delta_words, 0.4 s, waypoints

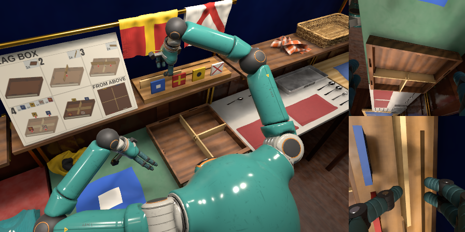R -34 543 805, -19 93 32, -41 -37 83, 29, tips 0 -14 145, 12 32 146, -12 31 147. L -122 771 533, 36 86 36, -65 -5 76, 126, tips 0 75 145, 12 -74 147, -12 -74 147. Base. Camera 1795, 1 71 70, 100 -2 0

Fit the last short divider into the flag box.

R down 39 cw 1t500500500i500500501m500500500 L right 0i500500500m500500500 B500500500
